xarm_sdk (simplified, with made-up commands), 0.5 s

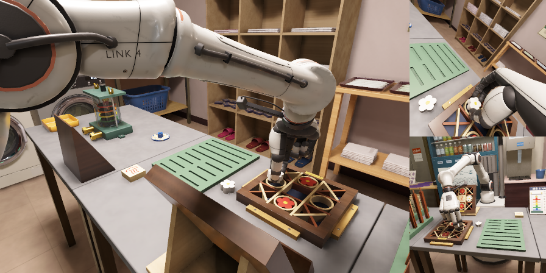R 770 -59 63, -5 7 -100, 93 35 -3, 29, tips 21 41 176, 34 93 178, 9 89 178, -14 60 79, -31 59 72. Base. Camera 237 -324 416, 64 65 -40, 71 -71 -2
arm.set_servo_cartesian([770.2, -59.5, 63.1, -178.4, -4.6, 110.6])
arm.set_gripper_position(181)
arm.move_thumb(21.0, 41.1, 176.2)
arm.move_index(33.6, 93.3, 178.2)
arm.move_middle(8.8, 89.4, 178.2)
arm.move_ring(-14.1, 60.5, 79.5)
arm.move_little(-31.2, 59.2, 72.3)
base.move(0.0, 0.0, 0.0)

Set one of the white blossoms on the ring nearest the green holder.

arm.set_servo_cartesian([770.0, -61.9, 59.9, -178.5, -3.7, 105.7])
arm.set_gripper_position(85)
arm.move_thumb(23.0, 49.1, 174.2)
arm.move_index(32.7, 88.1, 177.0)
arm.move_middle(8.8, 88.1, 177.8)
arm.move_ring(-14.2, 60.5, 79.5)
arm.move_little(-30.7, 59.2, 72.3)
base.move(0.1, -0.1, 0.0)
